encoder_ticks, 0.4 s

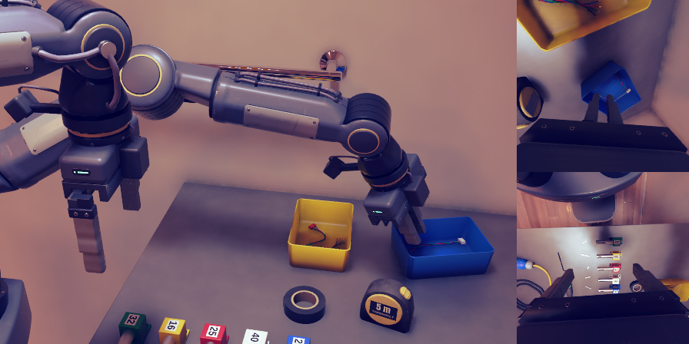R joints -60 33 -17 78 -5 84 46, 370 73 232, 0 0 -100, 0 100 0, 110. L joints 12 58 18 41 -48 58 -21, 749 340 74, 43 16 -89, 39 86 34, 13. Torso joints 515. Camera 610 -456 629, -12 86 -50, 99 14 0
1363,2420,1854,2941,1990,3007,2568,110,2182,2712,2254,2510,1500,2711,1810,13,515

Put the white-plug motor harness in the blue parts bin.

1363,2421,1854,2938,1990,3009,2568,110,2180,2558,2278,2666,1497,2743,1860,53,513
